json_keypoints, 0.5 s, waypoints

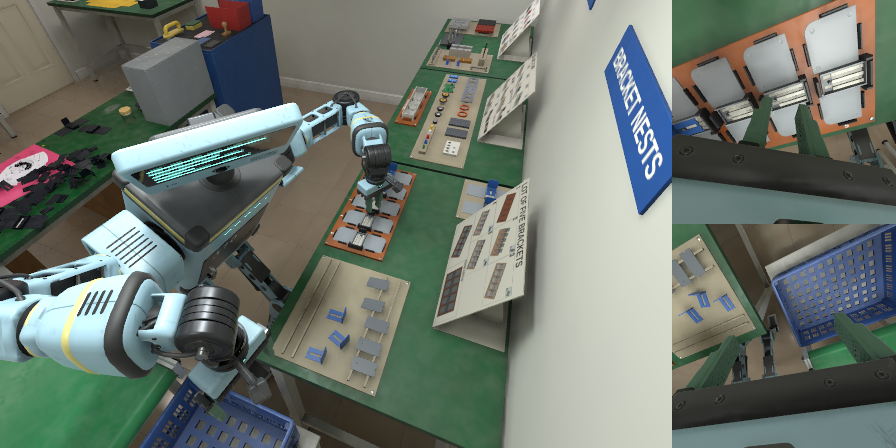R 469 -312 311, 0 0 -100, 0 -100 0, 110. L 358 377 96, -1 0 -100, -38 -93 0, 28. Base. Camera 729 -397 923, -39 56 -73, 84 54 -3
{"right": {"points": [469.2, -311.8, 430.8, 469.3, -246.9, 310.7, 469.3, -376.9, 310.9]}, "left": {"points": [358.5, 376.8, 215.5, 348.6, 354.8, 95.5, 366.9, 399.7, 95.5]}, "base": [0.0, 0.0, 0.000]}

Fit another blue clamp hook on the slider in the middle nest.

{"right": {"points": [469.1, -311.9, 430.8, 469.2, -246.9, 310.8, 469.2, -376.9, 310.8]}, "left": {"points": [411.2, 187.4, 200.2, 391.8, 172.9, 80.2, 429.2, 203.6, 80.2]}, "base": [0.1, 0.0, 0.000]}
